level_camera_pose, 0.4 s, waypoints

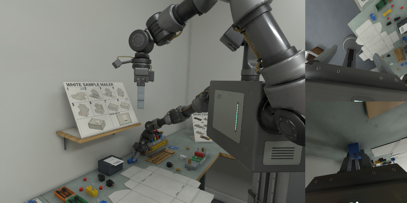R -127 581 1243, -49 74 -46, 68 0 -74, 26. L -41 83 630, 0 100 0, -8 0 100, 110. Camera 605, 0 12 99, 100 -3 0
R468645561451574454568500426026 L490521408500600500492500600110

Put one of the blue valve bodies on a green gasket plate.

R469644561451574454568500426019 L490521407
